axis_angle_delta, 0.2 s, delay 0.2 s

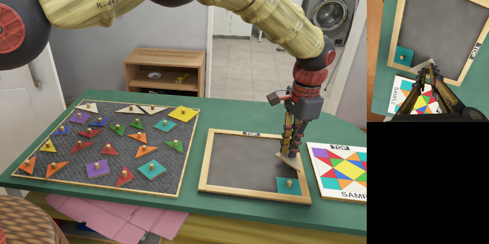R 571 -553 920, 0 0 -100, 92 39 0, 10. Camera -114 -404 1430, 82 19 -55, 22 -98 -1

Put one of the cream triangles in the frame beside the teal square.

position: 0.2 0.3 -2.4; rotation: 0.08 0.08 0.99 0.9; gripper: 0.8
